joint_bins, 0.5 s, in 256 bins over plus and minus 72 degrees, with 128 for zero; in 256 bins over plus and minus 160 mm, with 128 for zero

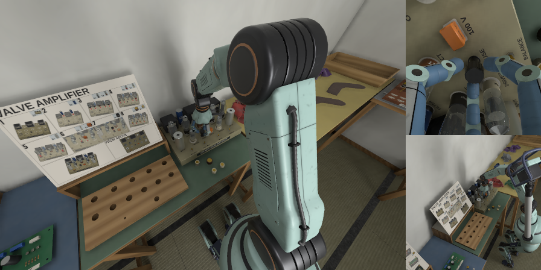R joints 10 18 103 2 50 -132, 451 -78 93, -1 0 -100, -52 85 0, 30, tips 0 -23 147, 21 11 147, -20 11 147. Torso joints 184. Base. Camera 43 170 629, 55 -34 -77, -52 -85 0

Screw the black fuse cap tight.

128 128 128 128 128 138 13 128 134 128 124 126 127 131 127 128 128 128 128 128
